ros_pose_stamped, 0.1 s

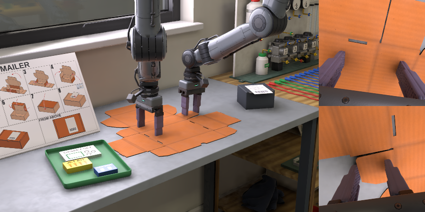R 436 -114 20, -1 6 -100, -19 98 6, 46. L 359 97 15, 0 0 -100, 98 19 0, 94. Base. Camera -1128 786 659, 85 -42 -32, -44 -90 -1
right_pose: {position: {x: 0.4355, y: -0.1137, z: 0.0199}, orientation: {x: 0.096, y: -0.995, z: -0.029, w: 0.001}}
right_gripper: {position: 0.0462}
left_pose: {position: {x: 0.3592, y: 0.0972, z: 0.0147}, orientation: {x: -0.635, y: -0.773, z: -0.001, w: 0.001}}
left_gripper: {position: 0.0938}
base: {forward: 0.0000, left: 0.0000, turn_left: 0.000}

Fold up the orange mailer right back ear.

right_pose: {position: {x: 0.4310, y: -0.1061, z: 0.0329}, orientation: {x: 0.098, y: -0.995, z: -0.035, w: 0.002}}
right_gripper: {position: 0.0446}
left_pose: {position: {x: 0.3518, y: 0.0960, z: 0.0007}, orientation: {x: -0.635, y: -0.772, z: -0.001, w: 0.002}}
left_gripper: {position: 0.0940}
base: {forward: -0.0001, left: 0.0001, turn_left: 0.000}
